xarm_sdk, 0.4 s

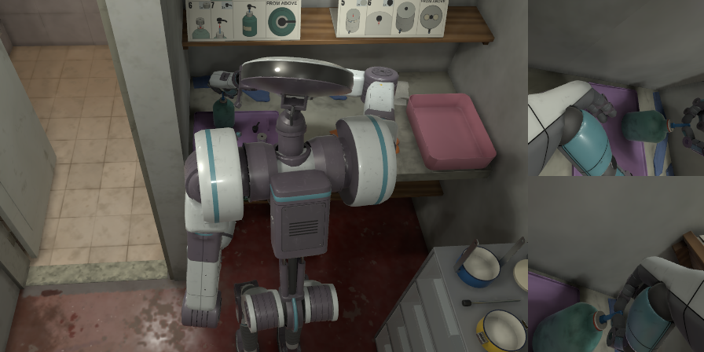R 725 109 167, 41 -10 -91, 55 82 16, 0, tips 24 45 133, 27 70 136, 9 54 88. L 542 126 106, 79 -59 -18, -40 -71 58, 108, tips 21 6 153, 30 -122 155, 6 -122 154. Base. Camera -676 232 1480, 59 -13 -80, -16 -99 4
right.set_servo_cartesian([725.1, 109.5, 167.4, 170.0, 22.8, 141.9])
right.set_gripper_position(0)
right.move_thumb(23.9, 44.7, 133.0)
right.move_index(27.1, 69.9, 135.6)
right.move_middle(8.8, 54.2, 88.0)
left.set_servo_cartesian([542.4, 126.3, 105.6, 107.1, -52.4, 39.4])
left.set_gripper_position(770)
left.move_thumb(21.5, 6.1, 153.2)
left.move_index(29.8, -122.2, 154.8)
left.move_middle(5.9, -122.1, 154.4)
base.move(0.0, 0.0, 0.0)

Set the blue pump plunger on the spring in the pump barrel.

right.set_servo_cartesian([725.1, 109.5, 160.8, 170.0, 22.8, 141.9])
right.move_thumb(24.4, 45.7, 132.6)
right.move_index(27.1, 68.5, 135.1)
right.move_middle(8.8, 54.1, 87.9)
left.set_gripper_position(768)
left.move_thumb(21.7, 5.9, 153.0)
left.move_index(29.8, -122.3, 154.8)
left.move_middle(5.9, -122.4, 153.9)
base.move(0.0, 0.1, 0.0)
